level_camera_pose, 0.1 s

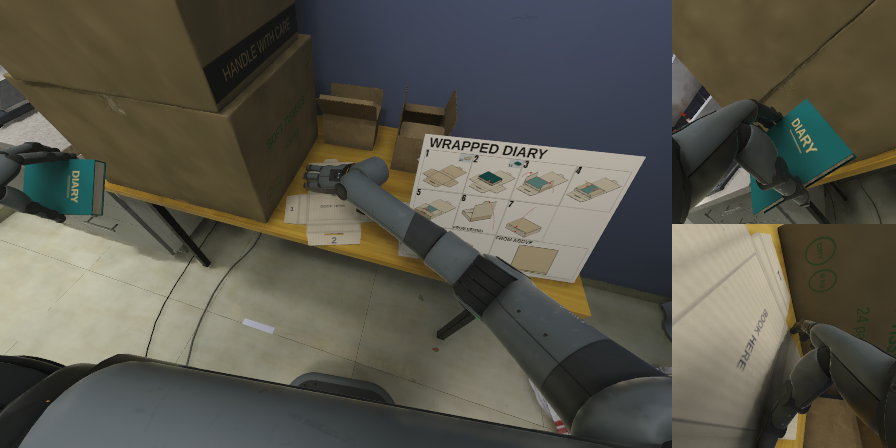R -11 578 585, 6 79 61, -99 -5 16, 96, tips 16 -37 106, 32 130 106, 6 131 107, -20 130 104. L -529 344 347, 3 82 57, -4 57 -82, 96, tips 17 15 121, 29 -105 124, 6 -103 125, -18 -103 122. Base. Head 9 53. Camera 1330, 0 80 60, 100 0 0
R497644396506579561401495516096t500500500i500500500m500500500r500500500 L368586337503582557496557418096t500500500i500500500m500500500r500500500 B500500500 E500500

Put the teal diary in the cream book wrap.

R497645396505579561401495515096t501500501m500499500 L368586337503582557496557418087t499479503i500520504m498517500r501507502
